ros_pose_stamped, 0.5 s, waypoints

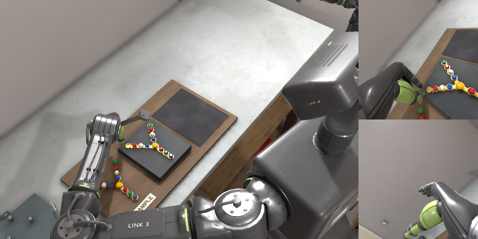R 368 -256 489, 30 95 6, 95 -30 7, 96, tips 15 -12 123, 21 106 124, 4 106 125, -13 107 122, -28 104 102. L 525 183 71, -8 -13 -99, -93 36 3, 0, tips 15 -36 124, 17 -54 126, 6 -44 70, -9 -40 62, -21 -40 57. Camera -157 536 1093, 48 -41 -78, -65 -76 0
right_pose: {position: {x: 0.3678, y: -0.2555, z: 0.4893}, orientation: {x: -0.536, y: -0.426, z: -0.603, w: 0.410}}
right_gripper: {position: 0.0960}
right_thumb: {thumb_x: 0.0149, thumb_y: -0.0120, thumb_z: 0.1231}
right_index: {index_x: 0.0211, index_y: 0.1056, index_z: 0.1242}
right_middle: {middle_x: 0.0039, middle_y: 0.1063, middle_z: 0.1253}
right_ring: {ring_x: -0.0126, ring_y: 0.1067, ring_z: 0.1216}
right_little: {little_x: -0.0282, little_y: 0.1043, little_z: 0.1022}
left_pose: {position: {x: 0.5246, y: 0.1835, z: 0.0715}, orientation: {x: 0.564, y: -0.822, z: 0.032, w: 0.069}}
left_gripper: {position: 0.0000}
left_thumb: {thumb_x: 0.0148, thumb_y: -0.0362, thumb_z: 0.1241}
left_index: {index_x: 0.0165, index_y: -0.0536, index_z: 0.1262}
left_middle: {middle_x: 0.0061, middle_y: -0.0435, middle_z: 0.0697}
left_ring: {ring_x: -0.0094, ring_y: -0.0400, ring_z: 0.0615}
left_little: {little_x: -0.0214, little_y: -0.0395, little_z: 0.0567}

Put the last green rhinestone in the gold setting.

right_pose: {position: {x: 0.3685, y: -0.2546, z: 0.4887}, orientation: {x: -0.536, y: -0.426, z: -0.603, w: 0.410}}
left_pose: {position: {x: 0.5736, y: 0.2273, z: 0.0487}, orientation: {x: 0.461, y: -0.858, z: 0.110, w: 0.198}}
left_gripper: {position: 0.0103}
left_thumb: {thumb_x: 0.0148, thumb_y: -0.0290, thumb_z: 0.1244}
left_index: {index_x: 0.0150, index_y: -0.0649, index_z: 0.1256}
left_middle: {middle_x: 0.0061, middle_y: -0.0435, middle_z: 0.0745}
left_ring: {ring_x: -0.0104, ring_y: -0.0408, ring_z: 0.0656}
left_little: {little_x: -0.0214, little_y: -0.0395, little_z: 0.0589}
